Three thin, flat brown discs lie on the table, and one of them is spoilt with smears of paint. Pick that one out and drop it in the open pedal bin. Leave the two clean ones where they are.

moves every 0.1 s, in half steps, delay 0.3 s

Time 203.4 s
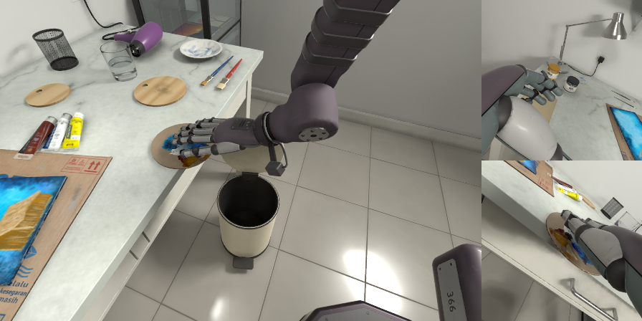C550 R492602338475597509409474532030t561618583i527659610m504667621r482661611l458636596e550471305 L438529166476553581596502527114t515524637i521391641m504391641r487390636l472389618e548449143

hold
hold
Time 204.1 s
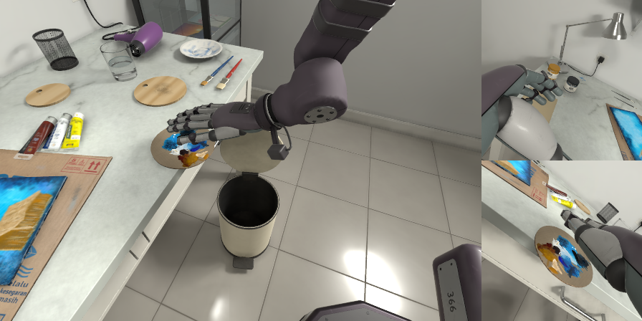C550 R492596338476597509409474532032t562618583i527659610m504670617r482661610l458636596e555466304 L438529166476553581596502527114t515524637i521391641m504391641r487390636l472389618e548449143

Rt441389542i496471515m500452515r504462518l510484516
Rt436419519i498480507m500469506r503470512l510483514
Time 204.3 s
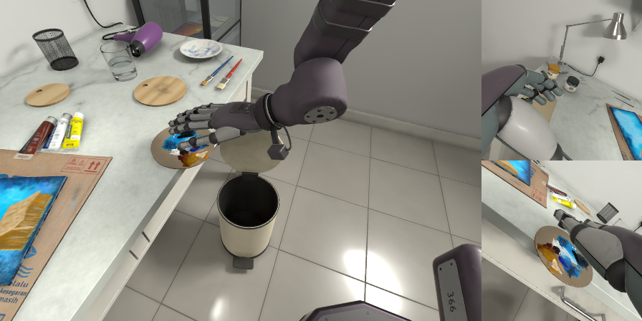C550 R492596338476597509409474532043t584593598i525644624m504660626r482657616l460635598e555466304 L438529166476553581596502527114t515524637i521391641m504391641r487390636l472389618e548449143

Rt453461502m500486501r502483505
Rt482482495r501489502l503492505
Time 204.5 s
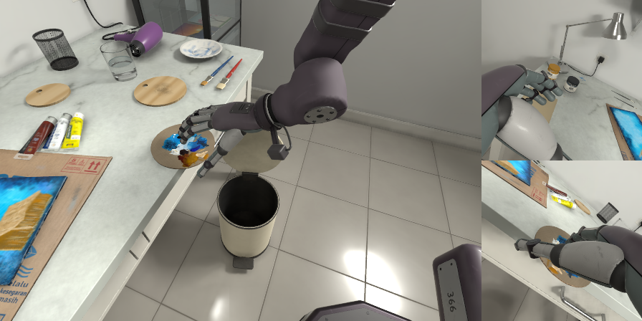C550 R492596338476597509409474532073t579540630i522623636m504632639r485639628l464630604e555466304 L438529166476553581596502527114t515524637i521391641m504391641r487390636l472389618e548449143

Rt490492497
hold
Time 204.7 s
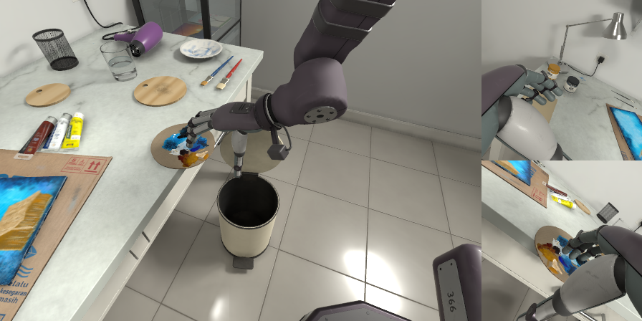C550 R492596338476597509409474532113t525483640i521610640m504612641r487617635l472613617e555466304 L439529166476553581596502527114t515524637i521391641m504391641r487390636l472389618e548449143

hold
Rt499501500i500498500m500498499r500498500l500498501
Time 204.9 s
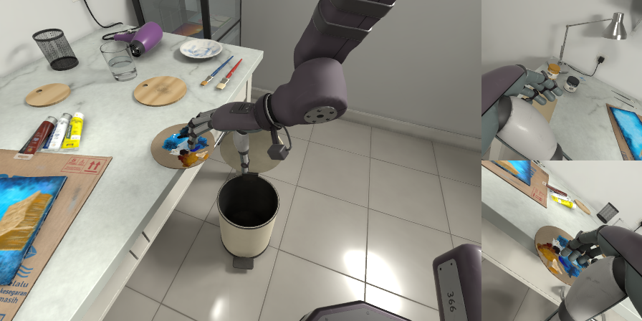C550 R492596338476597509409474532114t518477638i521609640m504610641r487611636l472610619e555466304 L438529166476553581596502527114t515524637i521391641m504391641r487390636l472389618e548449143

R499500503501500506500t500511502i500487500m500488499r500488500l500488502
R497500504504500512500t500513502i500487500m500488500r500488500l500488502
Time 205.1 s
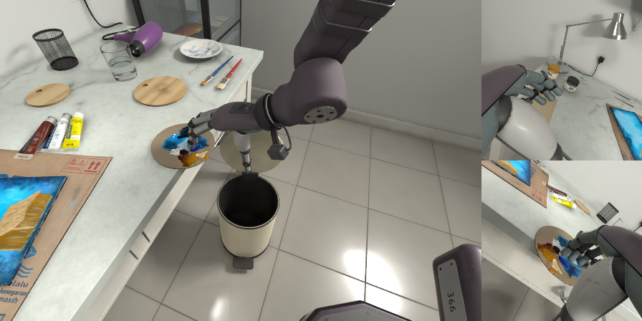C550 R492596338476597509409474532114t515475637i521609640m504610641r487610636l472610619e555466304 L438529166476553581596502527114t515524637i521391641m504391641r487390636l472389618e548449143

R496502505506500520500t500517501i500487500m500487500r500488500l500489500
R493502504508500523500t500514500i500487500m500488500r500488500l500490499
R490502507510500528500t500513500i500487500m500488500r500488500l500490499
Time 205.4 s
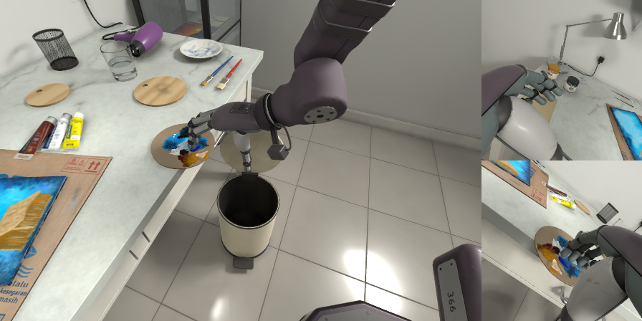C550 R492596338474596509409472532105t515482639i521601640m504602640r487603636l472601622e554467304 L439529166476553581596502527114t515524637i521391641m504391641r487390636l472389618e548449143

R488502507512500532500t500512500i500488500m500488500r500488500l500489500
R489504508513500534500t500511500i500488500m500488500r500488500l500488500
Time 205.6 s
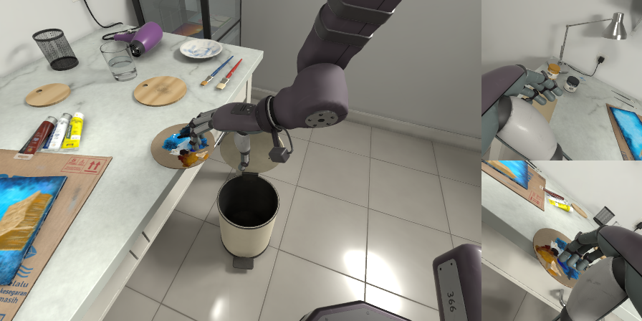C550 R491596338470595511410468531092t515489639i521595640m504597640r487598636l472597621e553468304 L438529166476553581596502527114t515524637i521391641m504391641r487390636l472389618e548449143

R488504507511500535500t500509500i500488500m500488500r500488500l500488500
R487504509511500535500t500507500i500488500m500488500r500488500l500488500e473560535
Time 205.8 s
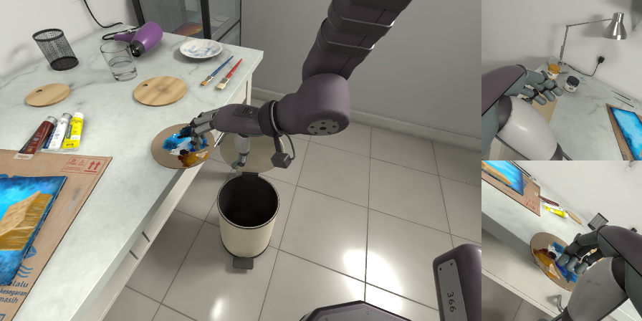C550 R489596339460591514414458530071t515500639i521584640m504587640r487588636l472588620e549472306 L438529166476553581596502527114t515524637i521391641m504391641r487390636l472389618e548449143

R487506509511500535500t500505500i500488500m500488500r500488500l500488500
R487506509511500535500t500504500i500490500m500488500r500488500l500495500
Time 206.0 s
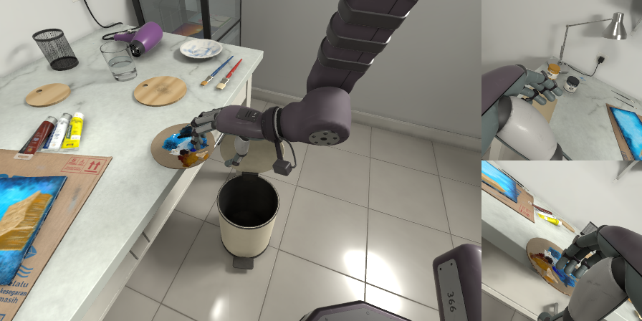C550 R487596340451585518419448528056t515507639i521577640m504579640r487580636l472580621e546477308 L438529166476553581596502527114t515524637i521391641m504391641r487390636l472389618e548449143

R488506507511500535500t500505500i500495500m499495500r500495500l500495500
R488504507510500533500t500506500i500498500m499496500r500496500l500497500
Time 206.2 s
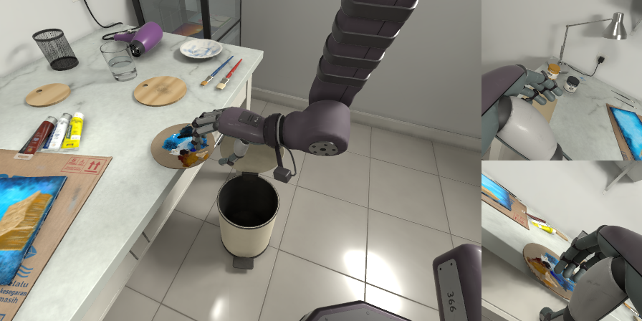C550 R486596341444581520424441526047t515510639i521571640m504573640r487574636l472574621e545480310 L438529166476553581596502527114t515524637i521391641m504391641r487390636l472389618e548449143

R489504506511500530500t500498500m499500500
R491504505509500525500t501506499i500495499m500496499
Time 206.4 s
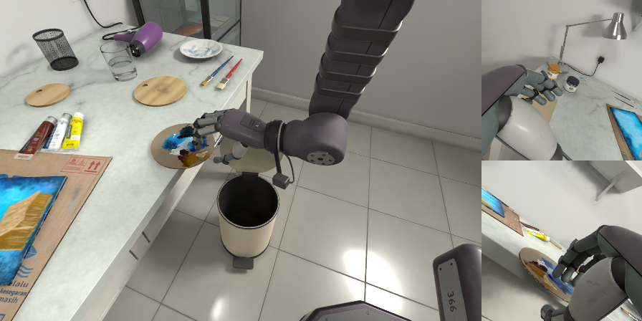C550 R484597342434572523432430524034t515514639i521563640m504564640r487565636l472568621e542489314 L438529166476553581596502527114t515524637i521391641m504391641r487390636l472389618e548449143

R493504504506500520500t500504500i500499500m500499500
R496502502504500512500
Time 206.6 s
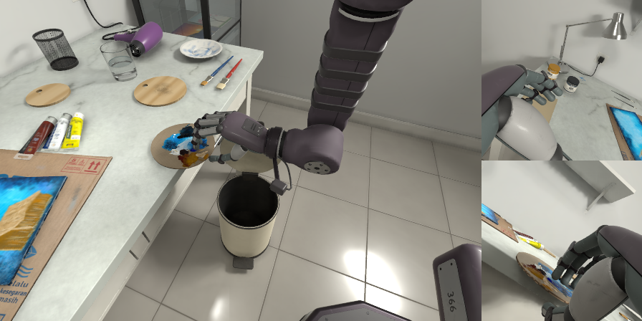C550 R482597342427564525440423521030t515517639i521562640m504563640r487564636l472565621e540494316 L438529166476553581596502527114t515524637i521391641m504391641r487390636l472389618e548449143

Rt500504500i500499500m500499500
R500498500t501513498i500494498m501497499
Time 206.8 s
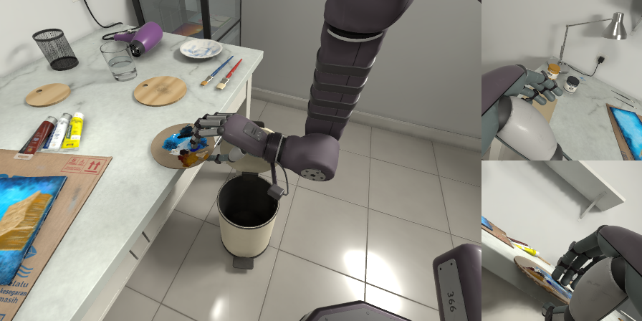C550 R481597343423558527446418519027t515518639i521560640m504561640r487562636l472565621e539499318 L438529166476553581596502527114t515524637i521391641m504391641r487390636l472389618e548449143

Rt500501500i500501500m500501500
hold
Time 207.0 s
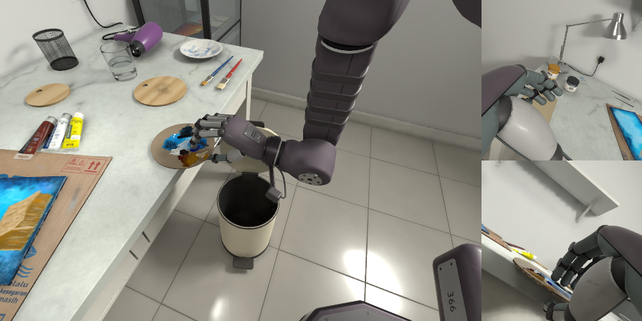C550 R481597343421555527448416518025t515521639i521561640m504561640r487562636l472565621e539500318 L438529166476553581596502527114t515524637i521391641m504391641r487390636l472389618e548449143

Rm500502501
hold
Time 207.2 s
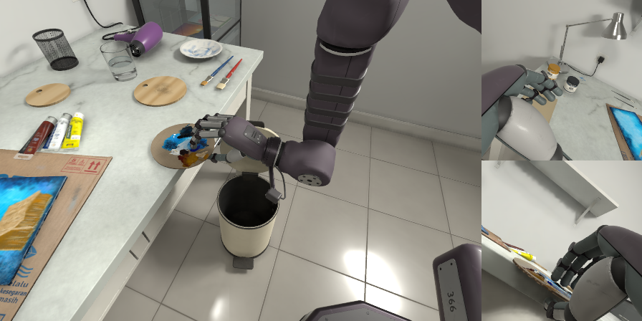C550 R480597343421555527449416518015t516528638i521557639m504559640r487562636l472565621e539500318 L439529166476553581596502527114t515524637i521391641m504391641r487390636l472389618e548449143

Rt500504500i500496500m500495500r500495500l500495500
hold
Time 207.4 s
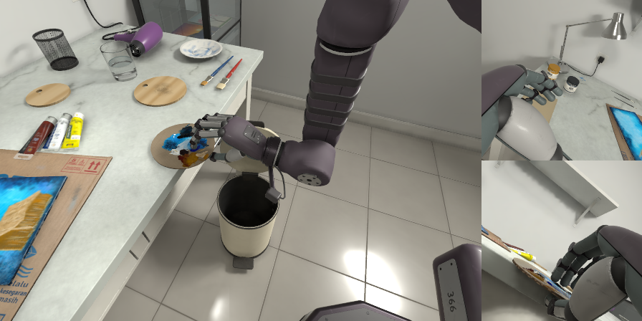C550 R480597343421555527449416518022t515524639i521561640m504562640r487562636l472565621e539500318 L439529166476553581596502527114t515524637i521391641m504391641r487390636l472389618e548449143

Ri500496500m500495500r500495500l500495500
Rt500503500i500496500m500495500r500495500l500495500
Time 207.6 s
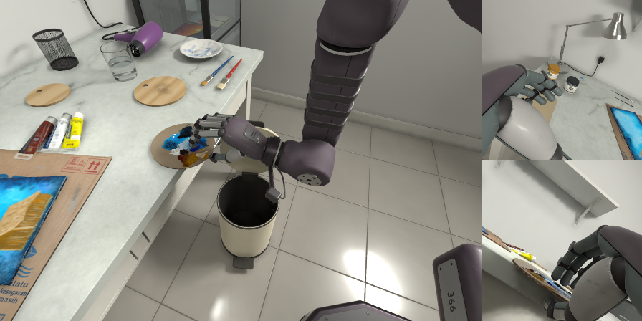C550 R480597343421555527449416518022t515523639i521560640m504561641r487561636l472564621e539500318 L438529166476553581596502527114t515524637i521391641m504391641r487390636l472389618e548449143

Rt500503500i500496500m500495500r500495500l500495500
Rt500503500i500496500m500495500r500495500l500495500
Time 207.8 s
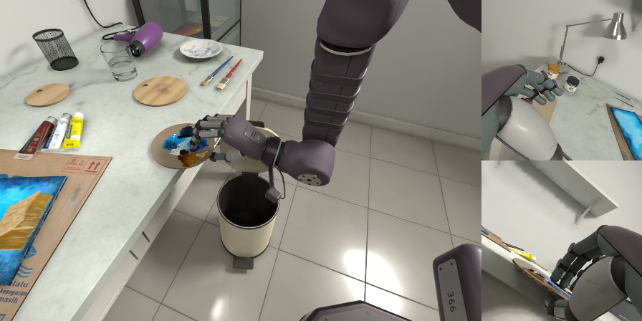C550 R480597343421555527449416518015t515527639i521557640m504557640r487558636l472560621e539500318 L438529166476553581596502527114t515524637i521391641m504391641r487390636l472389618e548449143

Rt500503500i500496500m500495500r500495500l500495500
Rt500499500i500496500m501500500r500495500l500495500
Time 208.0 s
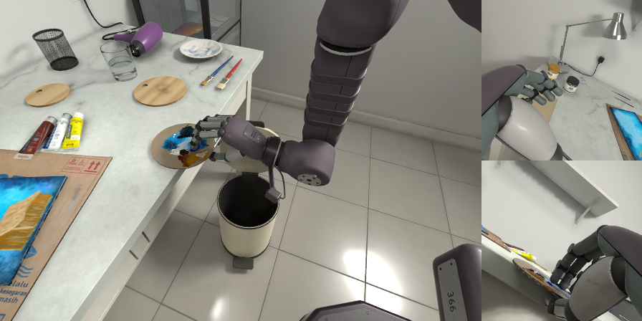C550 R480597343421555527449416518011t515528639i521555640m504554640r487554636l472557621e539500318 L438529166476553581596502527114t515524637i521391641m504391641r487390636l472389618e548449143

Ri500496500m500500499r500495500l500495500
Ri500498500
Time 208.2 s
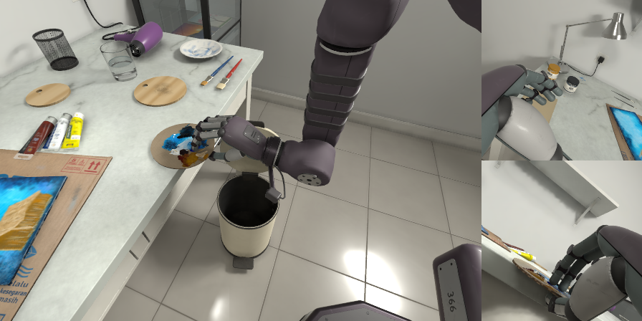C550 R480597343421554527449416518008t515529639i521552640m504552641r487551636l472554621e539500318 L439529166476553581596502527114t515524637i521391641m504391641r487390636l472389618e548449143

Rt500507499i500499499m500497499r500499499
Rt501513497i499496498m500496499r501498499
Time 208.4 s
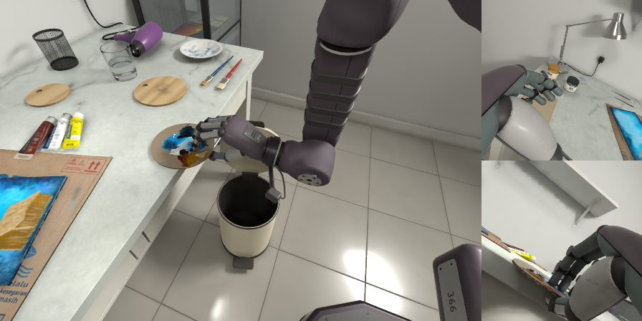C550 R480597343421554527449416518008t515528639i521550641m504552641r487549636l472550621e539500318 L439529166476553581596502527114t515524637i521391641m504391641r487390636l472389618e548449143

Rt501517495i499493496m500495498r501497499
Rt501514496i499493497m500494498
Rr501496498
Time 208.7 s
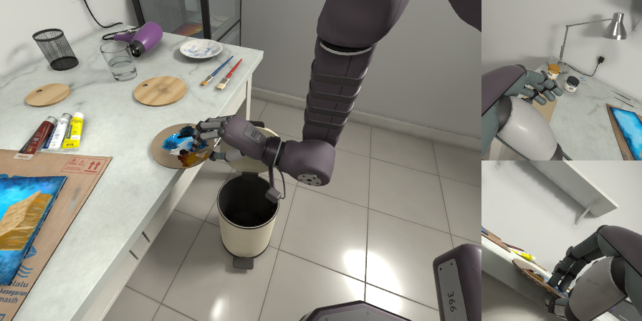C550 R480597343421554527449416518006t515529639i521550640m504551640r487549636l472549621e539500318 L439529166476553581596502527114t515524637i521391641m504391641r487390636l472389618e548449143

hold
hold
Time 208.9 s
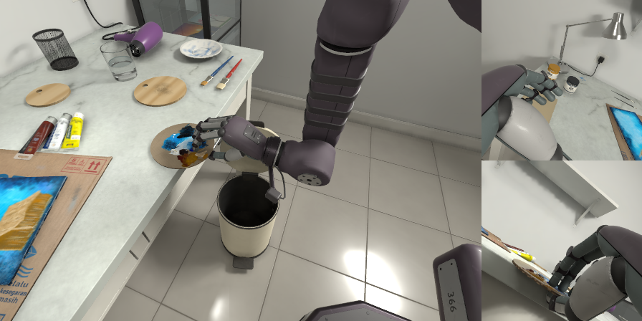C550 R480596343420554528449416518003t515532639i521550640m504552640r487549637l472549621e539500318 L439529166476553581596502527114t515524637i521391641m504391641r487390636l472389618e548449143

R507484501497498499500
R513464500496496500500
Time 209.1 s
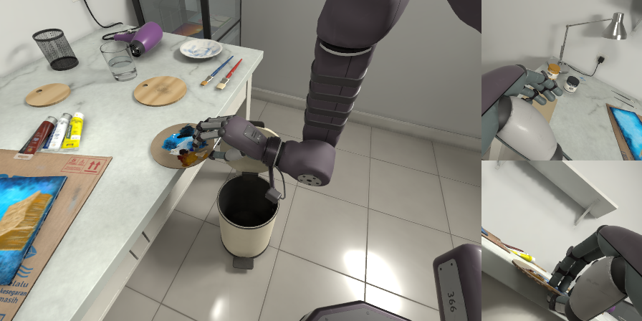C550 R480596343420554528449416517003t515532639i521549640m504551640r488549636l472549621e539500318 L439529166476553581596502527114t515524637i521391641m504391641r487390636l472389618e548449143

R524438499496494500500
R539424497496492500500i499493497m501493497r500498499l500499500
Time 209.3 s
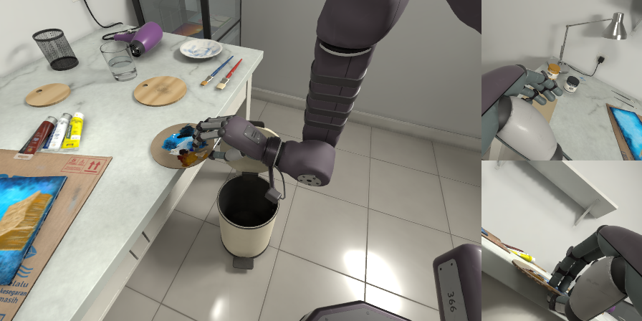C550 R480596343420554527449416517003t515532639i521549640m504551641r488549636l472549621e539500318 L438529166476553581596502527114t515524637i521391641m504391641r487390636l472389618e548449143

R564434498495490496500
R588460499494488492500
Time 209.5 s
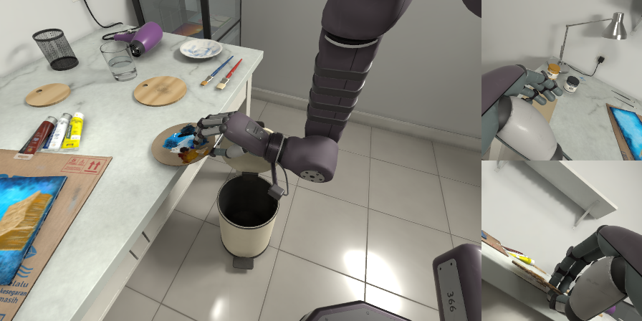C550 R482591343420554525449416518001t516534638i521549640m504549640r488547635l472549621e541495318 L438529166476553581596502527114t515524637i521391641m504391641r487390636l472389618e548449143

R596508506493488488500i500491497m500496498l500499500
R592550515494492485500
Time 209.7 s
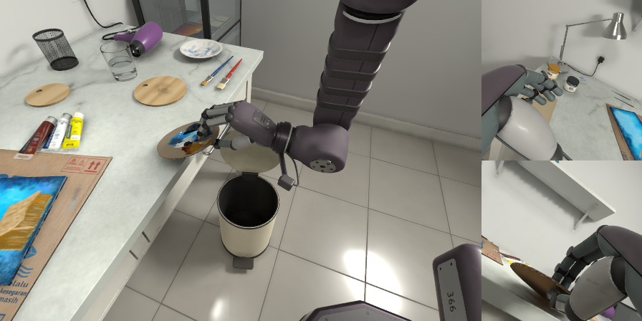C550 R487585343419555523448416517000t516535638i520549640m504548640r488546635l472548621e545488318 L439529166476553581596502527114t515524637i521391641m504391641r487390636l472389618e548449143

R581582521494494485500
R574594525495498487500
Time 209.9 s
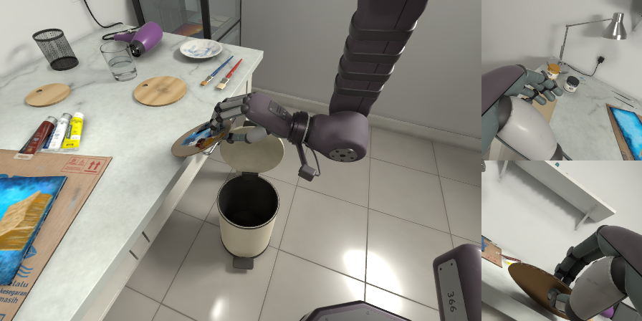C550 R496584343421558519444419517000t516535638i520549640m505548640r488546635l472548621e549485319 L439529166476553581596502527114t515524637i521391641m504391641r487390636l472389618e548449143

R567600528496500488500t500514496i499494497
R564610532496504488500e492602540
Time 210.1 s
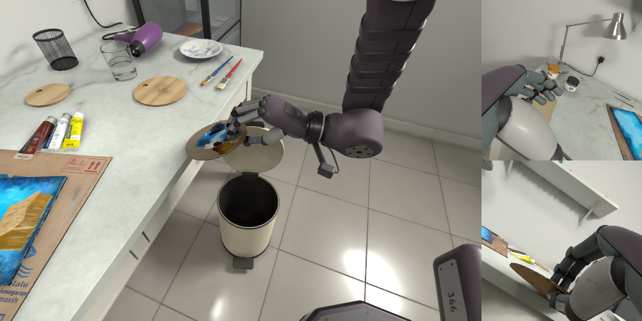C550 R502589344423561517441421517000t516533639i521548640m504548640r488546635l472547621e549487321 L439529166476553581596502527114t515524637i521391641m504391641r487390636l472389618e548449143

R558618533495506487500r500499499
R549608533500506491500t501511497i498490495r500498499l500499500
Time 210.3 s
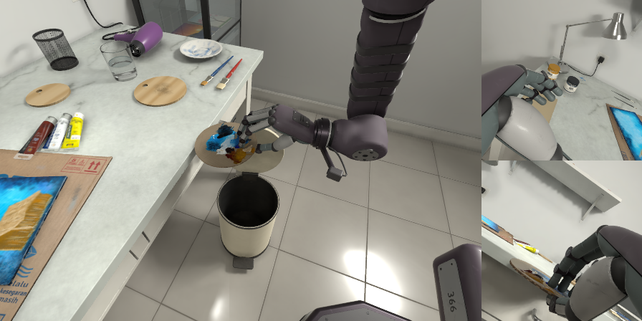C550 R509599347424563515439423516005t514529640i521547640m504550640r487549636l472547621e548498327 L439529166476553581596502527114t515524637i521391641m504391641r487390636l472389618e548449143

R544608533501506493500
R540610533502506495500r501498500
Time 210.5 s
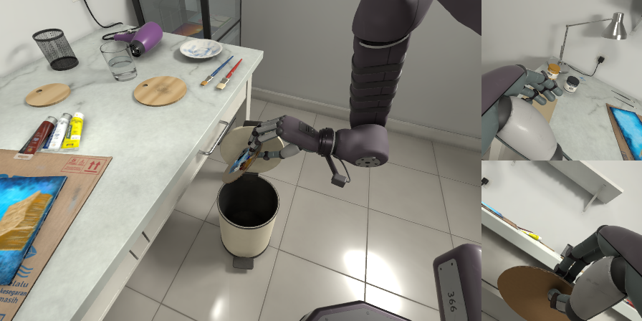C550 R515610350427567516436425519000t515534638i521548640m504547639r488547635l472547621e548508331 L438529167476553581596502527114t515524637i521391641m504391641r487390636l472389618e548449143

R536614533500508496500
R532616531501510497500
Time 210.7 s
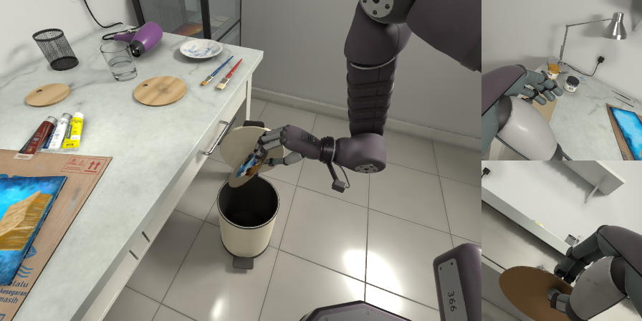C550 R518617352428568517435427519000t515534639i520548640m504547639r487547635l472547621e548513332 L438529166476553581596502527114t515524637i521391641m504391641r487390636l472389618e547449143

R525616530502510499500e525612509
R517618527504510500500
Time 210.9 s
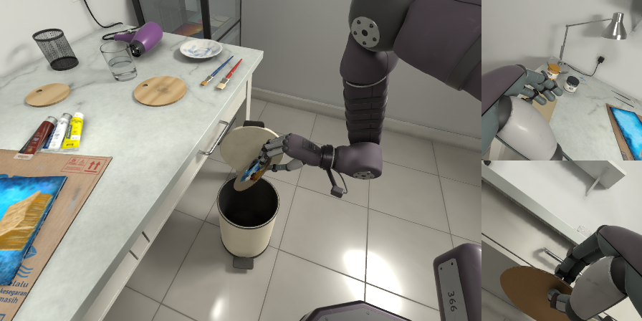C550 R522630357430569518434428521000t515534639i520548640m504547639r488546635l472546621e551528337 L439529166476553581596502527114t515524637i521391641m504391641r487390636l472389618e548449143

R507618526503512501500
R500618525502512499500
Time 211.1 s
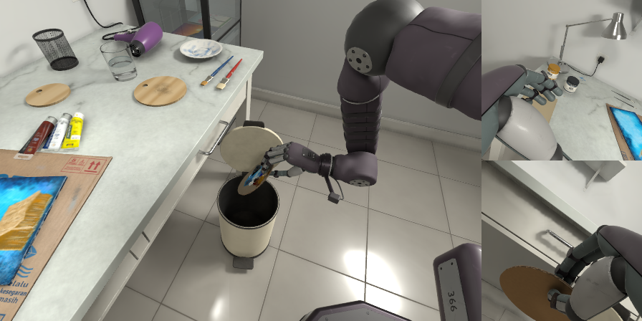C550 R524641360431569521435428523000t515534639i520548640m504547639r488546635l472546621e554538338 L439529166476553581596502527114t515524637i521391641m504391641r487390636l472389618e548449143

R492610524501512497500t500511497i500490496
R488598524501510497500
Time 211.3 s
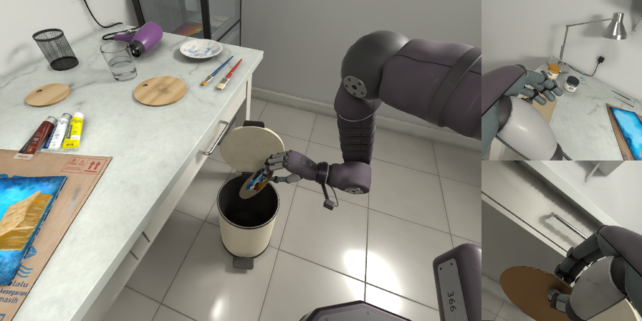C550 R525652362431569523435427524000t515534639i520548640m504547639r488546635l472546621e556548338 L439529166476553581596502527114t515524637i521391641m504391641r487390636l472389618e548449143

R486580521499508498500e538566491
R488560515499506498500e532550492
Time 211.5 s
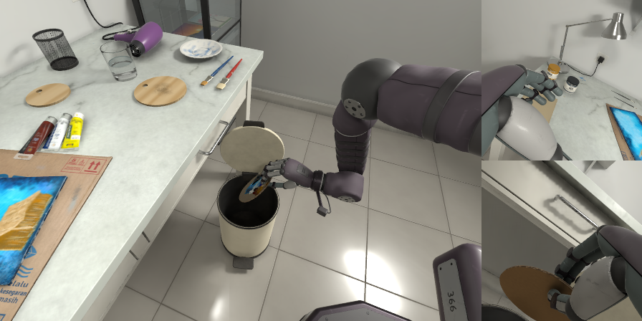C550 R525663365432569526436428526000t515534639i520548640m504547639r488546635l472546621e560558337 L439529166476553581596502527114t515524637i521391641m504391641r487390636l472389618e548449143

R494534510e520528496
hold
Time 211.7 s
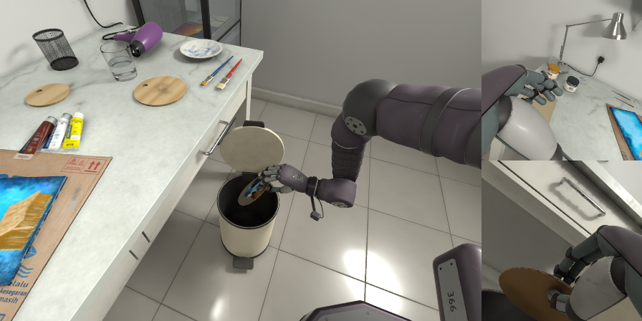C550 R523669366433569527436428527000t514534639i521547640m504547639r488546635l472546621e561561336 L439529166476553581596502527114t515524637i521391641m504391641r487390636l472389618e548449143

hold
hold
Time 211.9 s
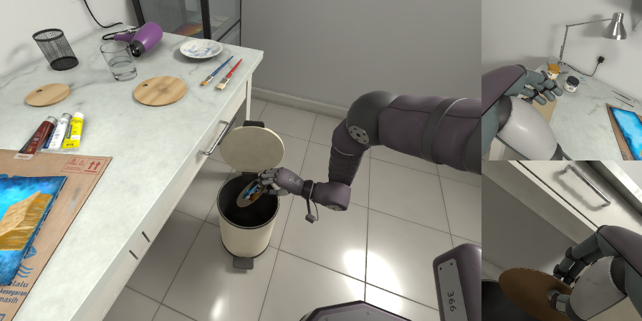C550 R522675368434570528436428529000t514534639i521547640m504547639r488546636l472546621e565568335 L439529166476553581596502527114t515524637i521391641m504391641r487390636l472389618e548449143

R500498500t499509498i499494497
Rt500503499i500498499m500499500r500499500
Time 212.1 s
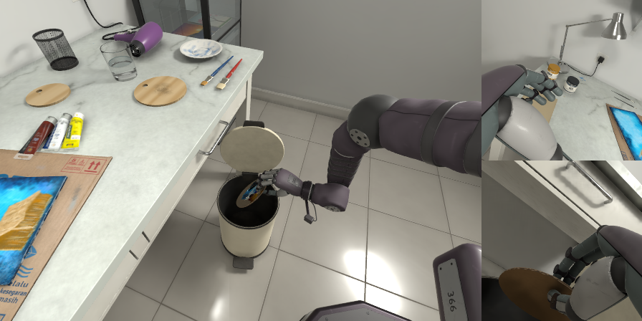C550 R522676368434570528436428529000t514533639i521547640m504547639r488546636l472546621e566568335 L439529166476553581596502527114t515524637i521391641m504391641r487390636l472389618e548449143

R500500500t500499500i500501500m500501500r500501500l500501500
Rt500497500i500503500m500503500r500504500l500504500
Rt500495500i500505500m500505500r500505500l500506500
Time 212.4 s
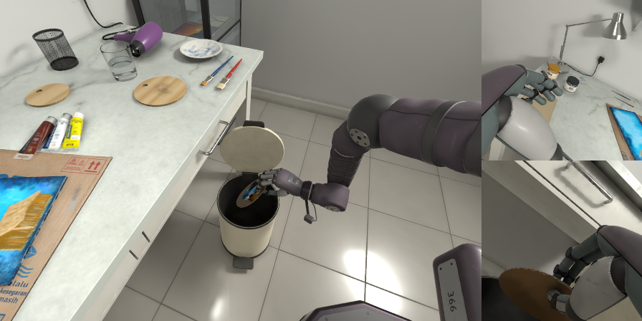C550 R522676368434570528436428529000t514533639i521547640m504547639r488546636l472546621e565568335 L439529166476553581596502527114t515524637i521391641m504391641r487390636l472389618e548449143

Rt500483500i501518500m500518501r500519500l500518500
Rt501467499i500529500m500523500r500524500l500531500
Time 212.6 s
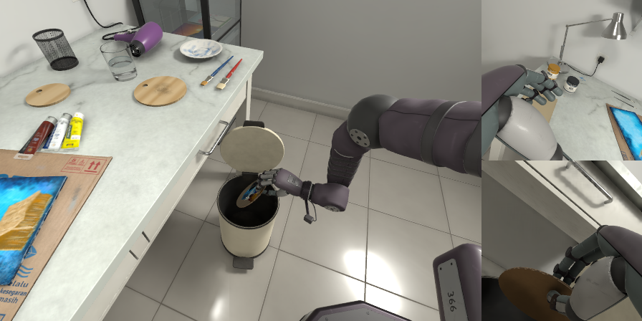C550 R522676368434570528436428529002t514531639i521549640m504548639r488548636l472547621e566568335 L439529166476553581596502527114t515524637i521391641m504391641r487390636l472389618e548449143

Rt501464500i499532501m500534501r500535500l500533501
Rt501466499i499535500m500534501r500537500l500536501
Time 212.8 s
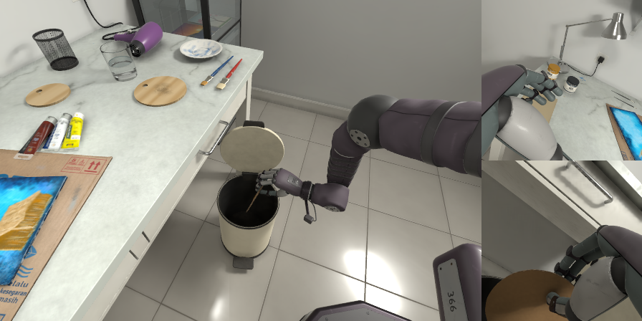C550 R522676368434570528436428529014t514526639i522555640m504555640r488554636l472554621e566569335 L439529166476553581596502527114t515524637i521391641m504391641r487390636l472389618e548449143

Rt500476498i500531500m500535500r500529501l500529498
Ri500521499r500519499
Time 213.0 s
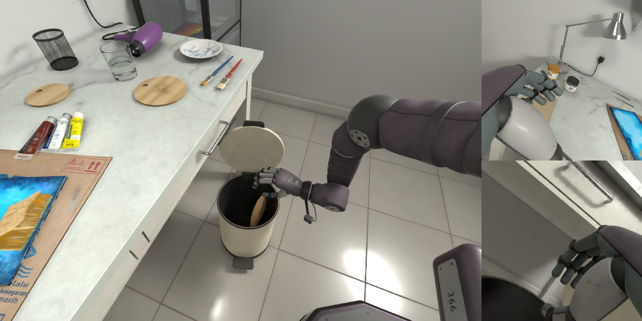C550 R522676368434570528436428529048t515507640i522572641m504569640r488569636l472572621e566569335 L439529166476553581596502527114t515524637i521391641m504391641r487390636l472389618e548449143

Rt500493498m500512499r499511499
Rt500498499i500503500
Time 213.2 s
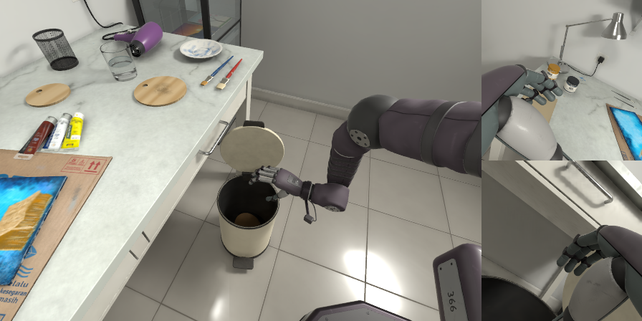C550 R522676368434570528436428529102t515482639i521600641m504598641r488599637l472601622e566568335 L439529166476553581596502527114t515524637i521391641m504391641r487390636l472389618e548449143

Rl500501500
Rr500501500l500501500
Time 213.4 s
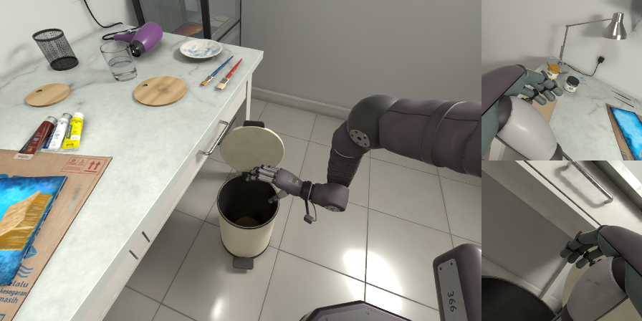C550 R522676368434570528436428529114t515476638i521608641m504609640r488607636l472607620e566568335 L439529166476553581596502527114t515524637i521391641m504391641r487390636l472389618e548449143

Rl500502499
R502500499l500503498
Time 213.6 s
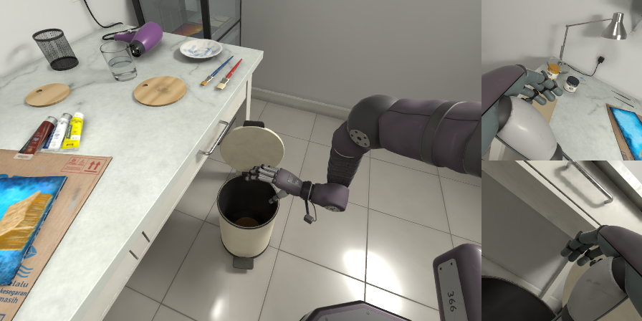C550 R522676368434570528436428529114t515475637i521610641m504610640r487610636l472608620e566568335 L439529166476553581596502527114t515524637i521391641m504391641r487390636l472389618e548449143

R502502499
R502500499l500502499
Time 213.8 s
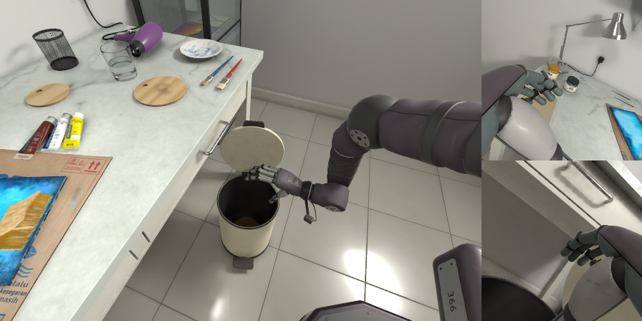C550 R522676368434570528436428529114t515475637i521610641m504610640r487610636l472608620e566568335 L439529166476553581596502527114t515524637i521391641m504391641r487390636l472389618e548449143

R508486494501500502500
R518468486502500504500l500499501
